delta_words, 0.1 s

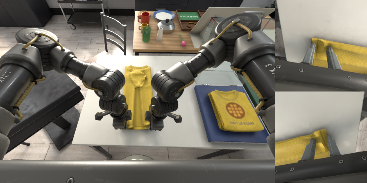R 65 600 214, -14 99 0, -3 0 -100, 31. L -59 600 218, 14 99 0, 3 0 100, 30. Base. Head 0 56. Camera 618, 0 83 56, 100 0 0

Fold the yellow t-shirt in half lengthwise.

R down 2 away 2 tipaway 0 close 6 L down 2 away 3 tipaway 0 close 4 B500500500 E499500
